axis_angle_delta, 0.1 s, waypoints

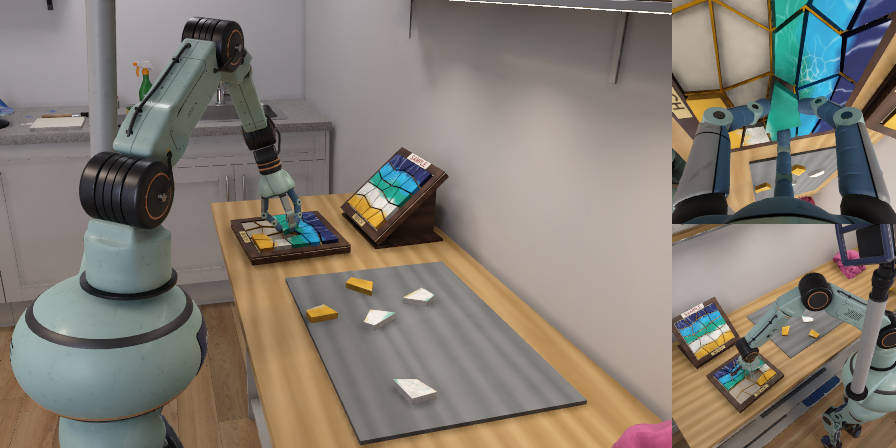R 356 441 59, 26 -13 -96, 88 -38 30, 35, tips 0 -25 147, 22 13 146, -22 13 146. Base. Camera 49 -1074 654, 26 90 -36, 96 -27 1

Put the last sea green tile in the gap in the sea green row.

position: 0.0 0.0 -1.3; gripper: 2.1; thumb: 0.0 0.2 -0.1; index: -0.2 -0.2 -0.1; middle: 0.2 -0.1 -0.1
base: 0.0 0.0 0.0
